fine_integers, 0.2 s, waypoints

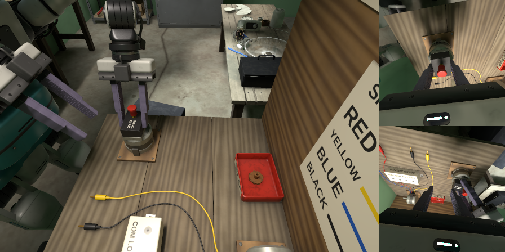R 382 -60 194, 56 8 -83, -14 99 0, 55. L 435 41 104, 5 -36 -93, 99 13 0, 50. Base. Camera 664 -322 516, -14 67 -73, 98 19 -1
38243,-5953,19350,-1735,25387,584,5527,43499,4082,10425,18739,21304,-3486,5026,0,0,0

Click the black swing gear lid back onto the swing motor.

38356,-5971,19280,-1654,25395,589,5527,43432,4155,9058,18627,21545,-3497,4028,4,-8,-1
